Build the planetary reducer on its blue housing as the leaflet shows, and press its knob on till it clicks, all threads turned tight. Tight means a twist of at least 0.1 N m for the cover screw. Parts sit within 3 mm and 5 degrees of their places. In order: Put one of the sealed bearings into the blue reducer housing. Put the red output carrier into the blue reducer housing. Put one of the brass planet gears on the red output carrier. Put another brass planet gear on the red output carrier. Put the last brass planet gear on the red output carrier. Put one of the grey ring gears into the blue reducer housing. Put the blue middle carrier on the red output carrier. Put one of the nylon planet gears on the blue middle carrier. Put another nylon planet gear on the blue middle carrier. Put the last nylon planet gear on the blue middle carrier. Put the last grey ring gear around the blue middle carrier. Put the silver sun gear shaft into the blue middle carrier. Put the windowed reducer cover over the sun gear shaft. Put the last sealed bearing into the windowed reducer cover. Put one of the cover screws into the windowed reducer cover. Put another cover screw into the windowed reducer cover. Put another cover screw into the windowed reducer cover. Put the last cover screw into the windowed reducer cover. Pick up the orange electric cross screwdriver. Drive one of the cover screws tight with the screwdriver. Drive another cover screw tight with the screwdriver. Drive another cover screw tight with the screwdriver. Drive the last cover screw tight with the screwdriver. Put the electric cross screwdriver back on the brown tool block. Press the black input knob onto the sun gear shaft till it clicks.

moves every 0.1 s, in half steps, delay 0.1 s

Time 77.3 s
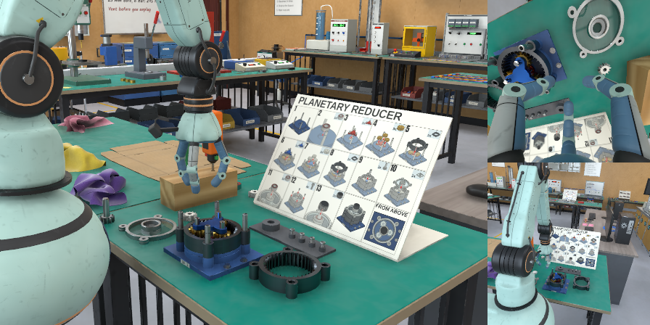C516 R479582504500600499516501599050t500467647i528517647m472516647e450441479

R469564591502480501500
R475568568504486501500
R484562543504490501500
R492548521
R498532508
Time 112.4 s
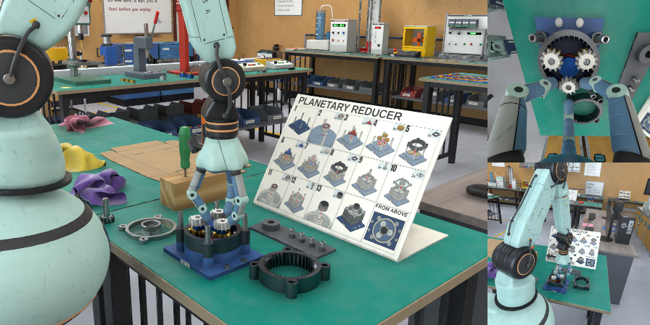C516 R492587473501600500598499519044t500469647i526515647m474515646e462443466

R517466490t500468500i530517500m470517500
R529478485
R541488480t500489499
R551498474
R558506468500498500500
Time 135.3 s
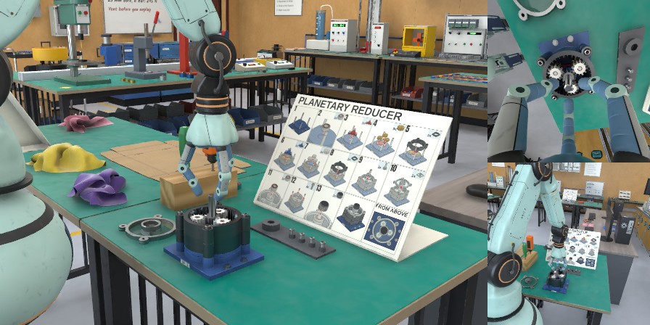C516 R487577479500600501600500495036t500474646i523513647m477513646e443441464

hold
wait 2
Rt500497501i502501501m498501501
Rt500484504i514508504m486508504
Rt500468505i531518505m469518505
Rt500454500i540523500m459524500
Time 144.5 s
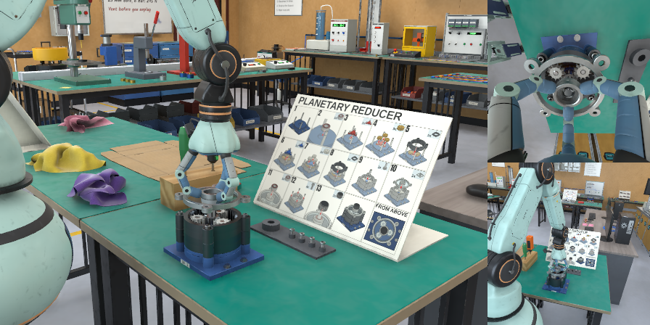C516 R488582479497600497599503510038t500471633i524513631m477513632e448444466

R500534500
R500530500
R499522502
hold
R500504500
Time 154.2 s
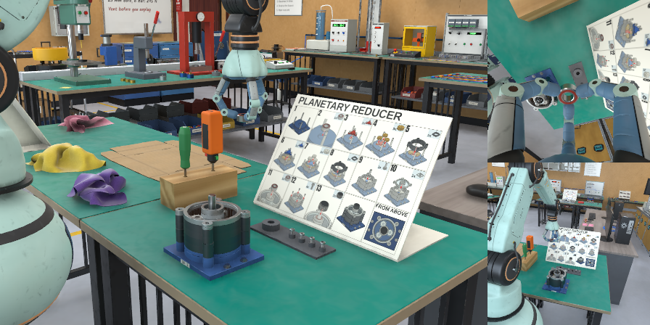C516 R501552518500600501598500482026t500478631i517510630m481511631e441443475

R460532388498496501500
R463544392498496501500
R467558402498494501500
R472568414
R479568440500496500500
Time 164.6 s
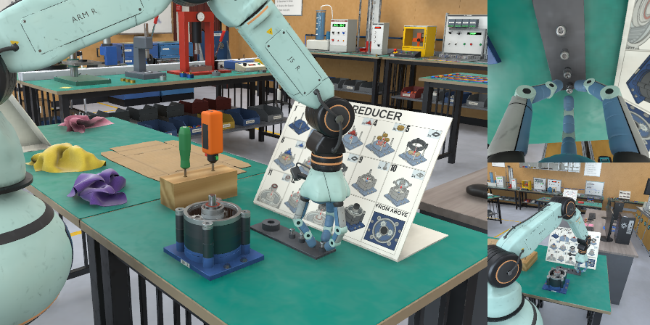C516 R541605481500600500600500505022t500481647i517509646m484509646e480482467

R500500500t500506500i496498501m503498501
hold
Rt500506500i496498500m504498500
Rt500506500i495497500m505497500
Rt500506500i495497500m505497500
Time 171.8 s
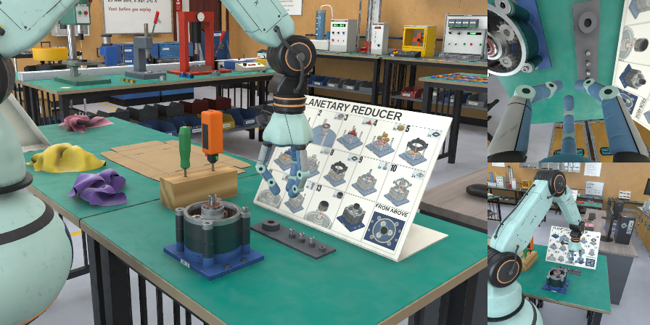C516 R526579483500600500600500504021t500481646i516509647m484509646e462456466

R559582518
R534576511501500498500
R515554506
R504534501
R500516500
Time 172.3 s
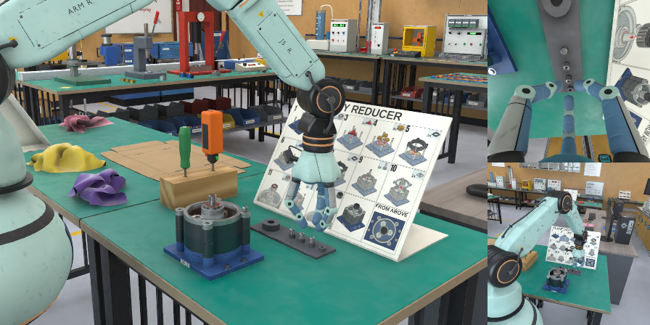C516 R537598487499600500600501504021t500481646i516509647m484509646e476476470

hold
hold
hold
hold
R499510502
R498522501
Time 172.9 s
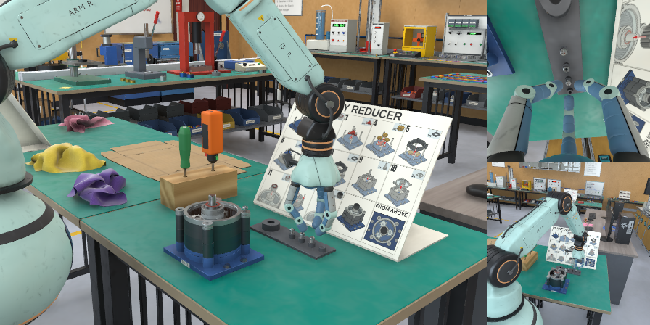C516 R537599487500600500600500504021t500481646i516509647m484509646e477477470

R498526499
R498524499
R500514500
hold
hold
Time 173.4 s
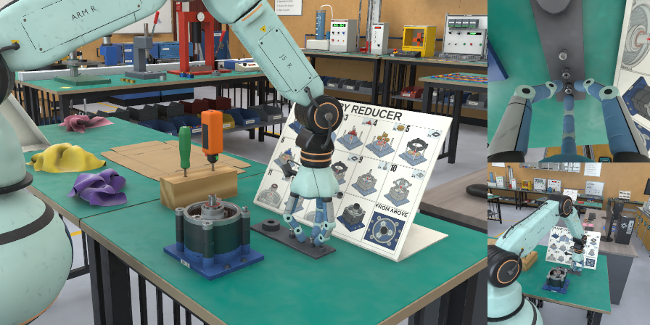C516 R537604487500600500600500504021t500481646i516509647m484509646e478480471

Rt500504500i495497499m504498500
hold
Rt500504500i495497500m504498500
Rt500504500i496498500m504497500
Rt500504500i496498500m504497500
Rt500504500i496497500m504497500
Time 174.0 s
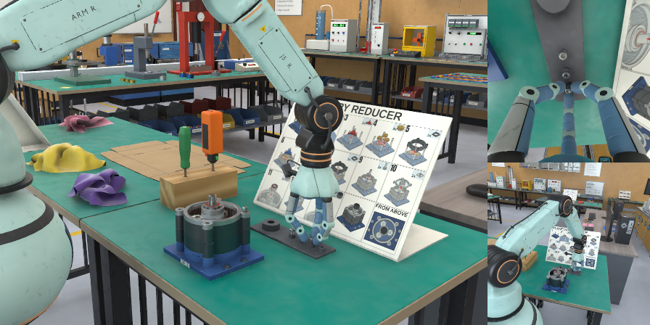C516 R537604487500600500600500504010t500486646i510506647m489507647e478480471

Rt500501500i499499500m501499500
Rt500503498i495497497m505497497
Rt500504498i494496496m506496496
Rm506497496
Rt500504498i495497497m505497497
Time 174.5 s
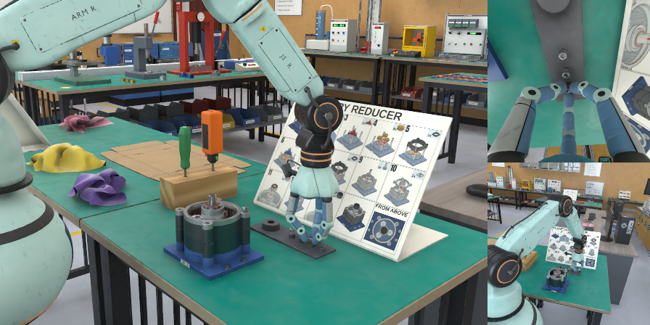C516 R537604487500600500600500504006t500487647i509505646m490505646e478480471

hold
hold
R500490500
R498476499
R496452501
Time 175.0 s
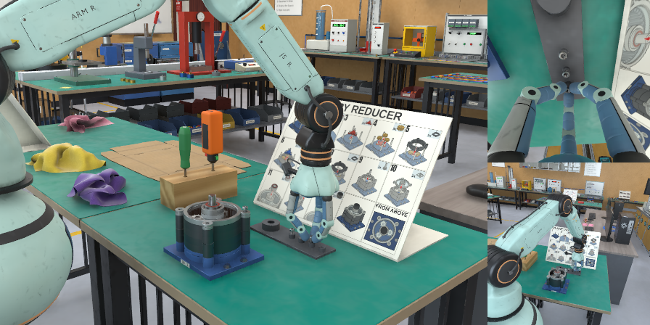C516 R537603487500600500600500504006t500487646i509505646m490506646e478480471

R489430501
R467414506
R444406509
R416414512
R396430515
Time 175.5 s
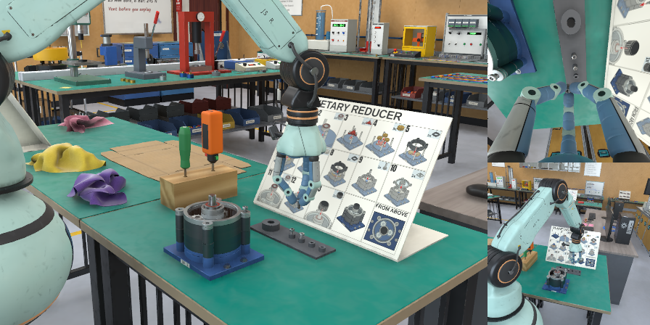C516 R528582489501600500600499504006t500487646i509505646m490506646e468464469

R385448518
R378464521
R387482519
R403498515
R431518510
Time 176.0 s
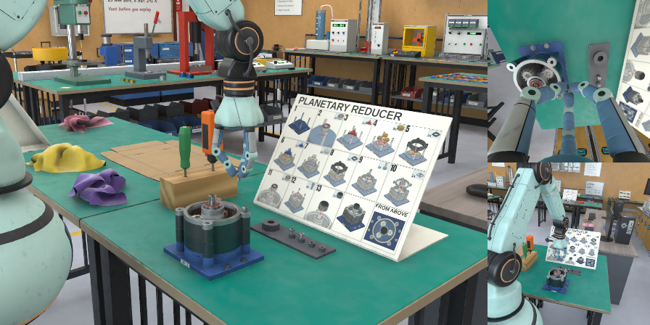C516 R497572494501600500600499504006t500487646i509505646m490506646e447445469

R459534505
R481536503
R494528500
R498516499
Ri496497497m504497498
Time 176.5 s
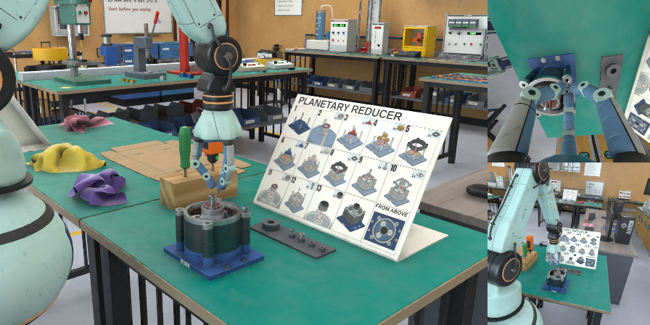C516 R489579495500600500600500504006t500487646i509505646m490506646e445445472

hold
hold
hold
R500506500
R500512500
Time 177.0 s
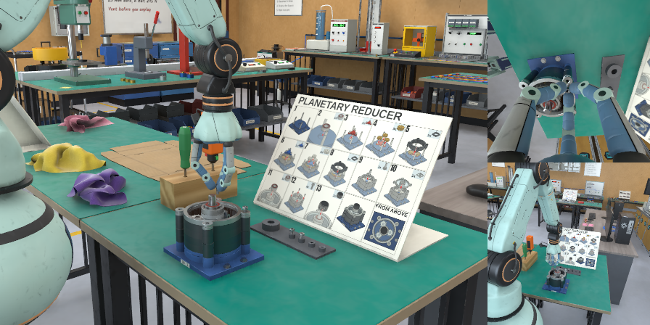C516 R489580495500600500600500504006t500487646i509505646m490505646e446445472

R500516500
R500514500
R498508499
hold
hold
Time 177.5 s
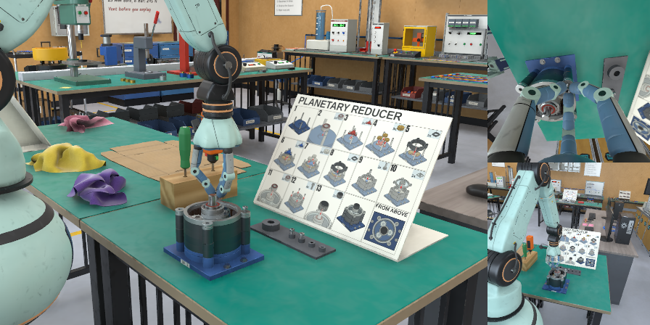C516 R489583495500600500600500504006t500487646i509505646m490505646e448447473

hold
R500504500
R500508500
R500510500
R502508501
R502506501
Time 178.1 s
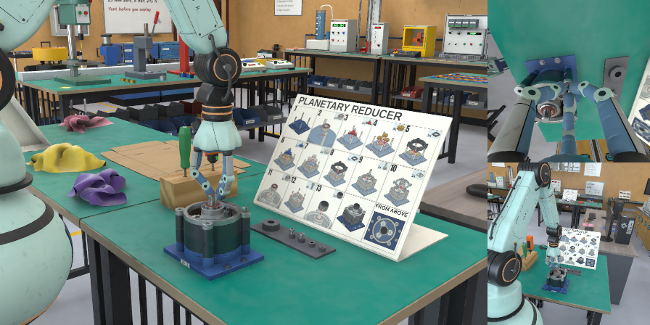C516 R489584495500600500600500504006t500487646i509505646m490505646e449448474

R500502500
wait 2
Rt500503499i498499499m501499499
Rt500501500i500500501m501500500
Rt500498500i502501500m498501500
Rt500496500i504502500m496502500
Rt500495499i504502499m495503500
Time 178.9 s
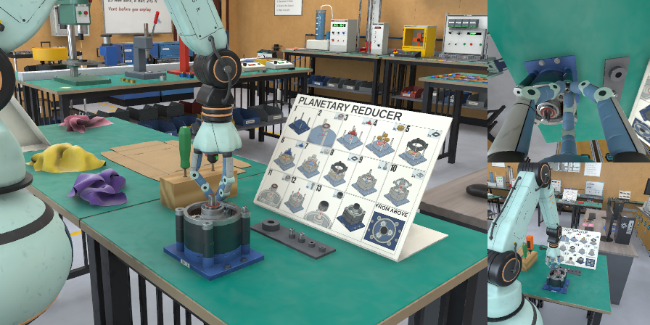C516 R489585495500600500600500504009t500485647i510505646m490505646e449448474

Rt500497500
hold
hold
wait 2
R500490500m498501501
R502478501i502501501m497502501
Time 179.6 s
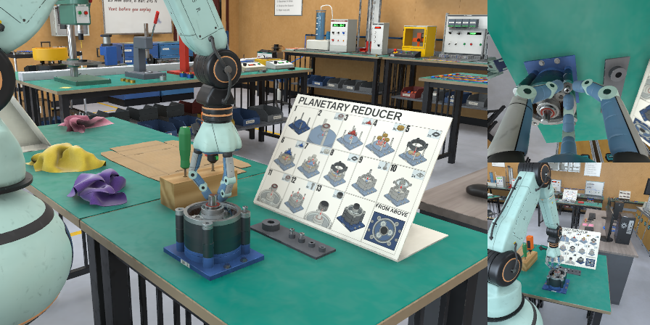C516 R489585495500600500600500504017t500482647i514507646m486508646e449448474

R506464500i502502501
R513456499t500499500m499501500
R535462499
R561474498i501501500
R587494499
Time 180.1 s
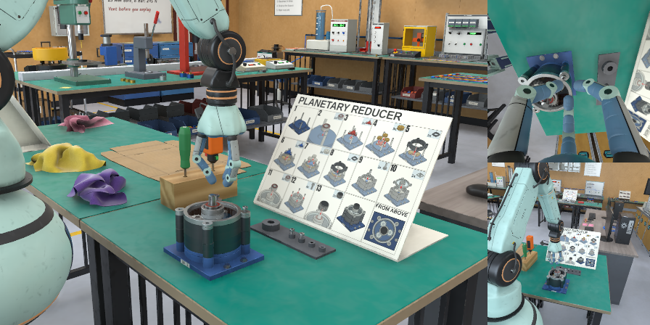C516 R493576495500600500600500504021t500481647i516509647m483509647e445444471

R604512497
R611530497
R607542496
R595562495
R576574494
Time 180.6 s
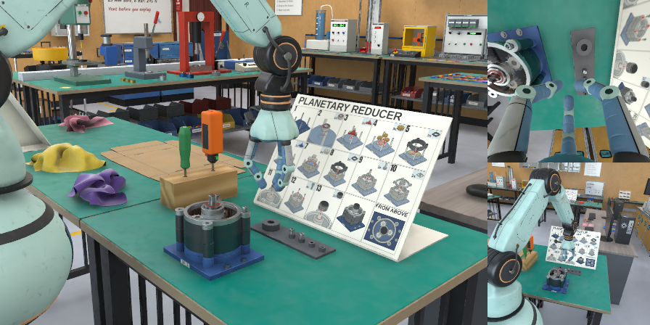C516 R520580494499600500600501504022t500481647i516509646m483509647e461457472

R551574495
R529564500
R512546501
R504528499
R500514500
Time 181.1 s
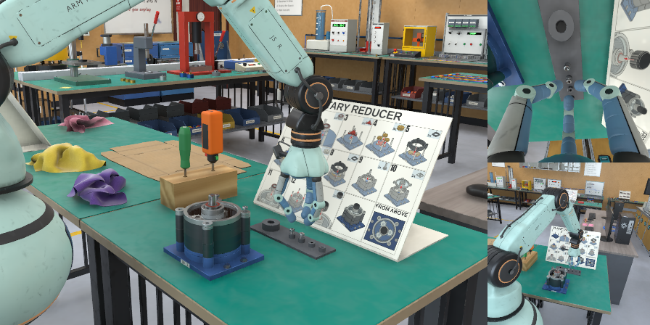C516 R532597493499600500600501504022t500481647i516510646m483509647e474474473

R498506499
hold
hold
hold
R500510500
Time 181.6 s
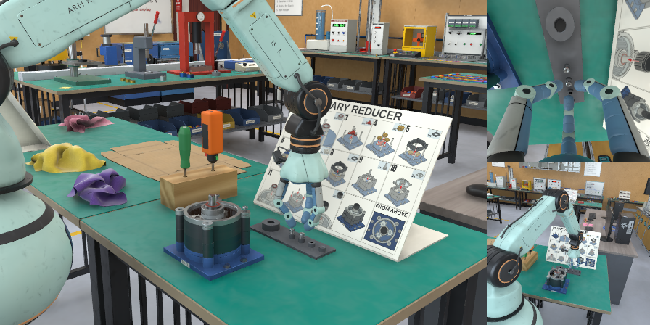C516 R532599493500600500600500504022t500481647i516510646m483509647e474475473

R499522498
R499528498
R500524500
R500514500
hold
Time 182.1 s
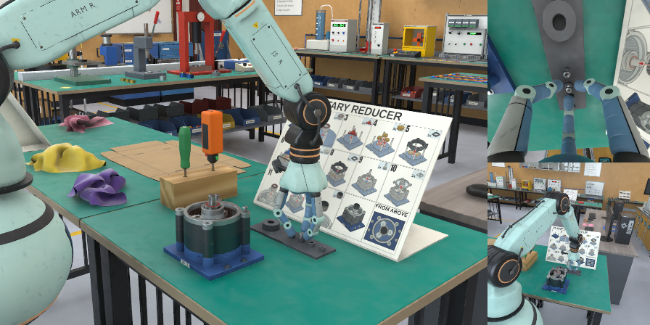C516 R532604492500600500600500504022t500481647i516509646m483509647e476478474

hold
R500500500t500505500i496498500m504498500
hold
Rt500505500i496498500m504498500
Rt500505500i496497500m505497500
Rt500505500i496497500
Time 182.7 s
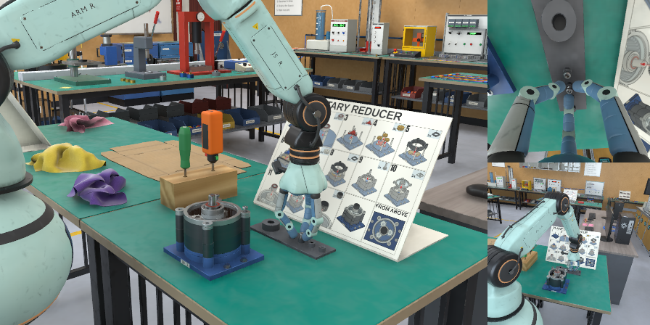C516 R532604492500600500600500504014t500485647i513508647m487508647e476478474

Rt500505500i496497500m505497500
Rt500501499i499499499m502499499
Rt500504497i494497496m506497496
Rt500505497i493496496m507496496
Rm506497497
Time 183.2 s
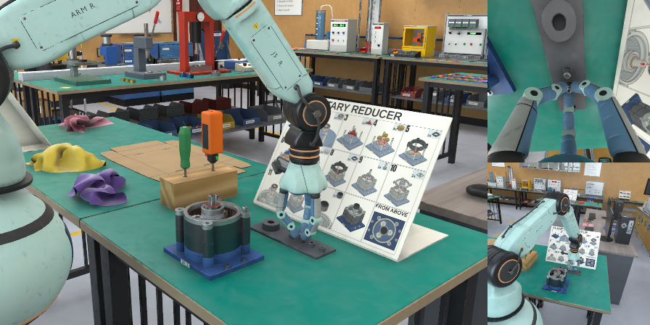C516 R532604492500600500600500504007t500489647i511506647m490506647e476478474

Rt500504498i494497497
hold
hold
R500490500
R500476500
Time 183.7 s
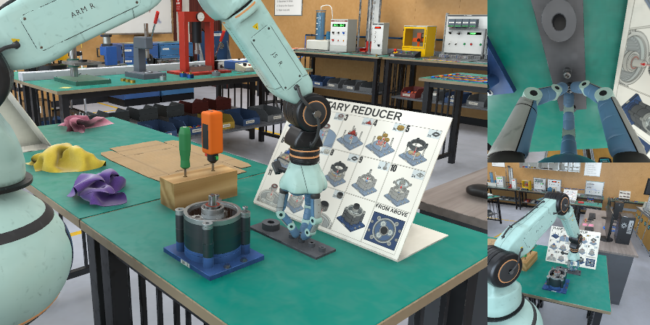C516 R532604492500600500600500504006t500490646i510506647m490506647e476478474

R494456498
R484436498
R460420493
R435414488
R414418487
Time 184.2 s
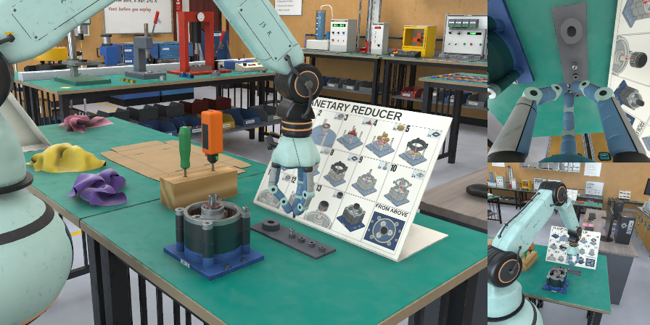C516 R526588491500600500600500504006t500490646i510506646m490506647e469467472

R402426486
R391438481
R386450477
R380466476
R378480475
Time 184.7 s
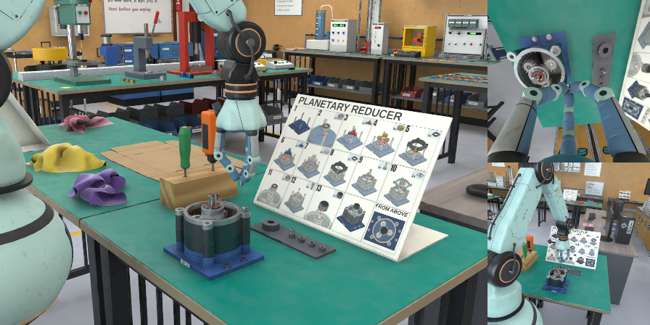C516 R501572487501600500600499504006t500490646i510506646m490506647e447444467

R389498474
R403512476
R432530484
R459542491
R483540495
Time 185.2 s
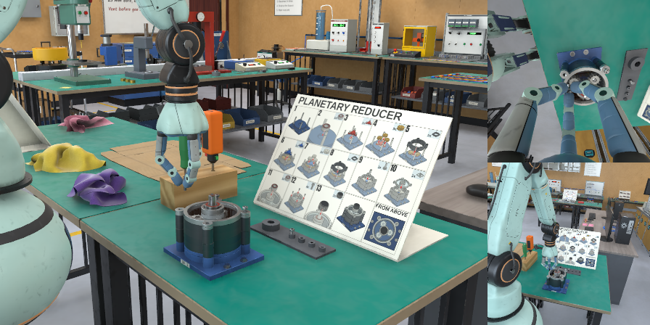C516 R473574481501600500600499504006t500490646i510506646m490506647e433436463

R494528498
R500514500
R500504500
hold
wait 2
R501506498
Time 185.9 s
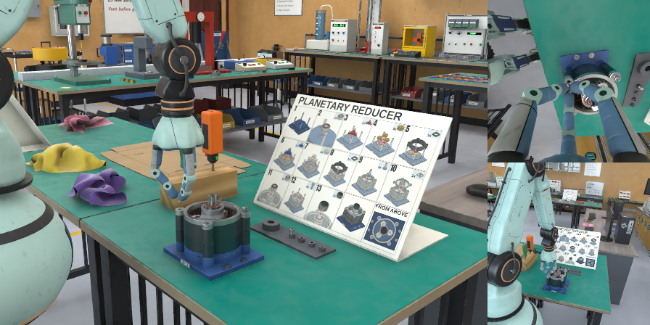C516 R471579481500600500600500504006t500490646i510506646m490506647e437438466

R499512498
R499516498
R500514500
R500508500
hold
